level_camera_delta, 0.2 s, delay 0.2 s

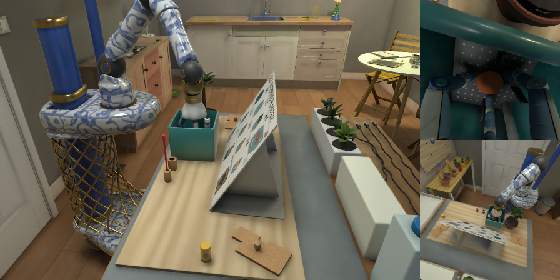R -63 523 968, 1 100 0, 93 -1 -37, 57, tips 0 -36 147, 31 18 147, -32 18 146. Base. Camera 583, -1 48 88, 100 2 0

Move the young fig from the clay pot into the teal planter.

R500474500500500500501t500500500i500500500m500500500 B500500500
